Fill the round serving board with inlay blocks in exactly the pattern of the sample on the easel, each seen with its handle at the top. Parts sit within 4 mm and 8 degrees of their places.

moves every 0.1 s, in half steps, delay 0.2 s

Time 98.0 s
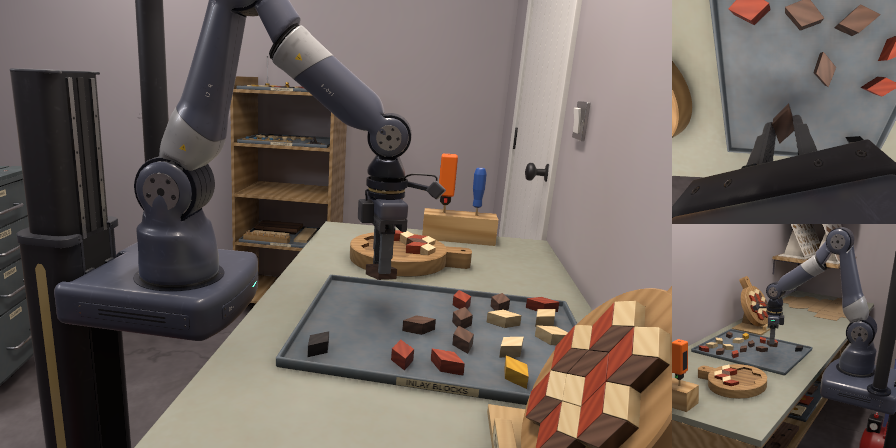C515 R525578473500600499514499401027e463461480

R519500605501510502500
R519500605501512502500
R519500602502512499500
R518500600502510499500
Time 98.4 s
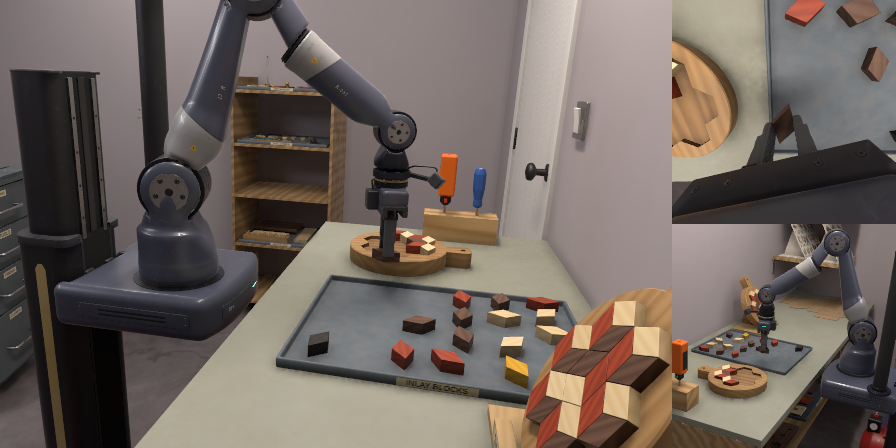C515 R530578496499600499506499400027e467463488

R519498602502510499500
R519500602503510500500
R518500600503512500500
R520500599502512499500
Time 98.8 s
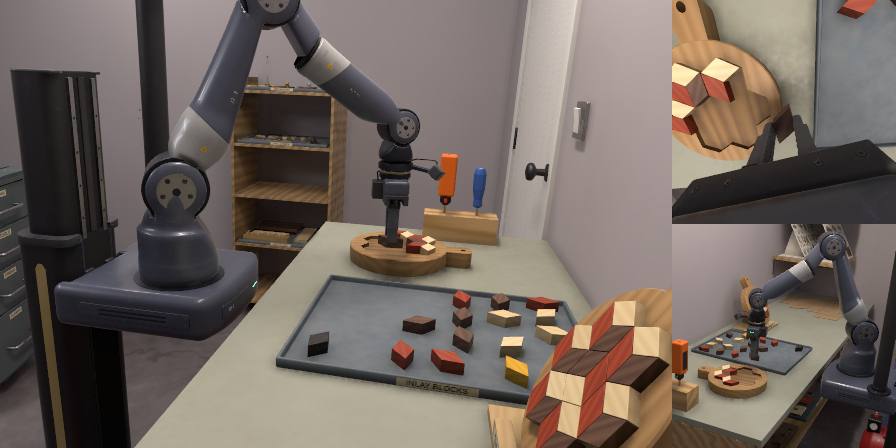C515 R534578516500600499499499400027e470465494

R517500599500510500500
R515502590500510500500
R513504577502510499500
R510504559503510500500
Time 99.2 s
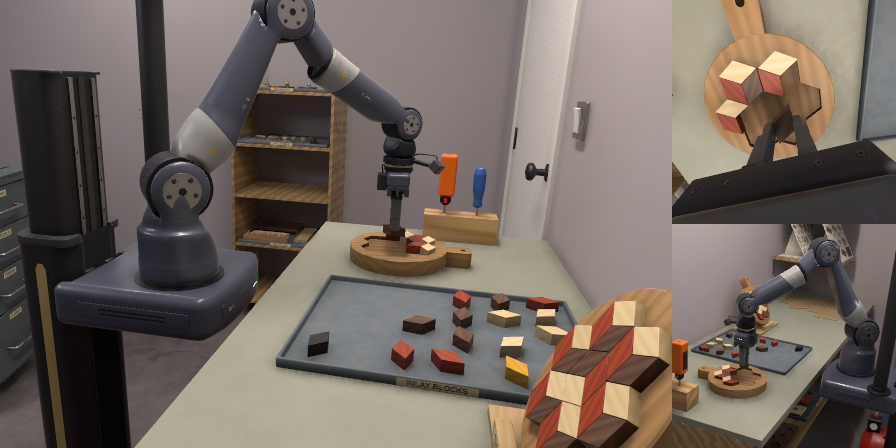C515 R539579540500600499489499401027e477472507

R508506541503508500500
R506506525
R502506513500502500500
R498502504500502500500
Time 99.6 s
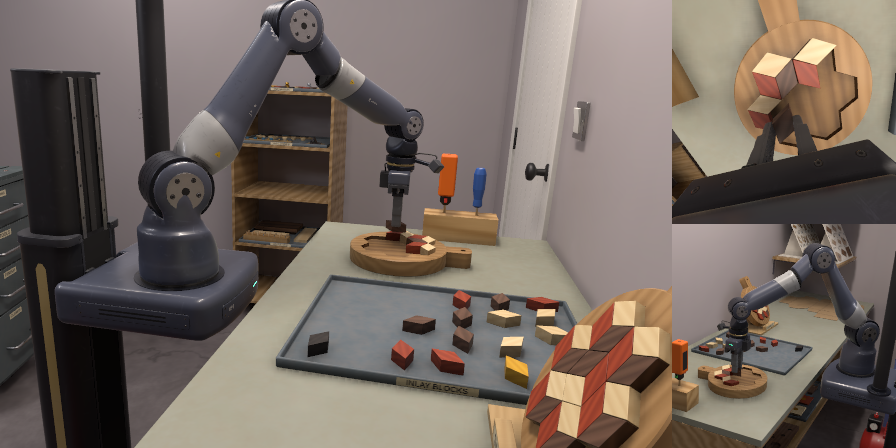C515 R541580549500600500484500401027e479475512

hold
R499498498
hold
hold
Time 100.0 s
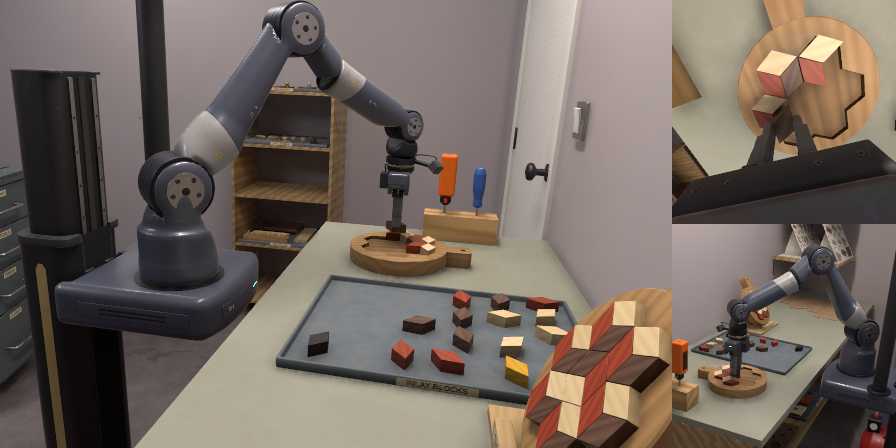C515 R541581551500600500483500402027e480476513

hold
hold
hold
R498498497
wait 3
R499502498
R499508498
R499514498
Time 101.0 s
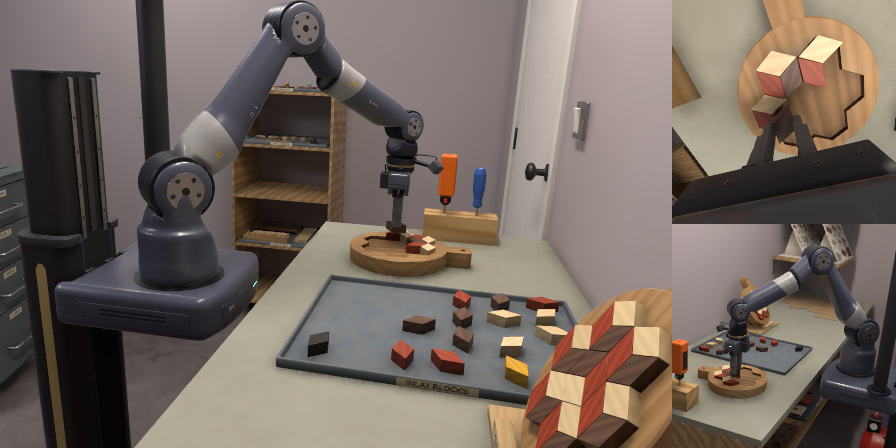C515 R541581551500600500483500402027e480476513

R499516498
R501512502
R501510504
R498512504
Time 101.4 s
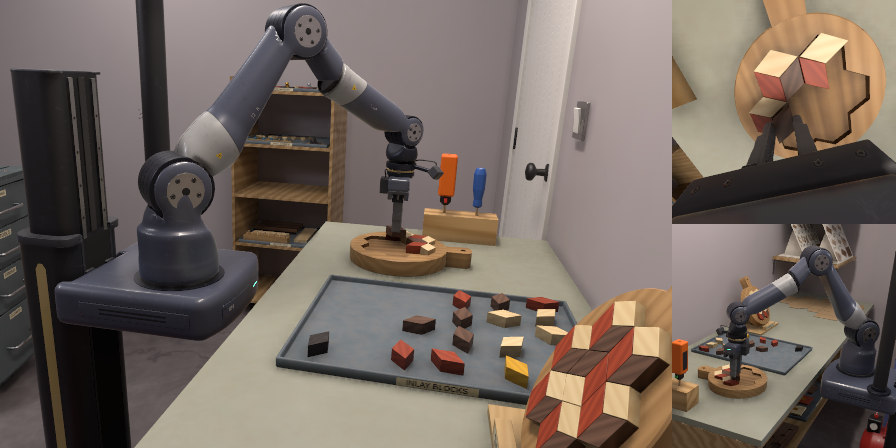C515 R542584551500600500483500402027e481477514

R498512501500500500510
R499508498500500500504
hold
hold
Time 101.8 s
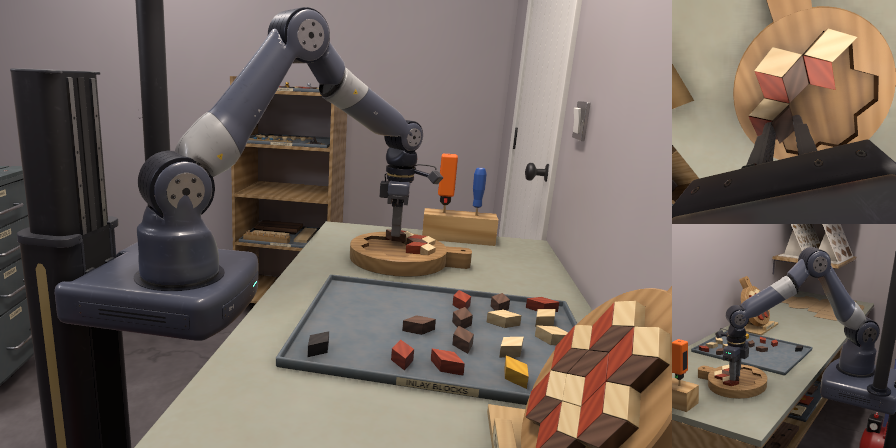C515 R542587551499600500483500402032e482479515

hold
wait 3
R498484497
R499472491500500500512
R498474467502502499500
